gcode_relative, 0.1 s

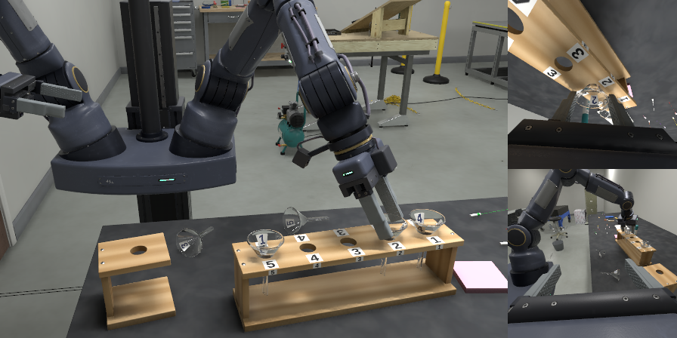R 380 -79 266, -3 97 -23, 100 4 2, 110. L 614 456 127, 28 42 -86, -84 55 0, 53. Camera 1222 209 485, -92 6 -40, 7 100 -1

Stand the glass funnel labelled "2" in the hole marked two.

T2 G91 G1 X0.0 Y0.0 Z0.0 A0.0 B0.0 C0.0 S70.4
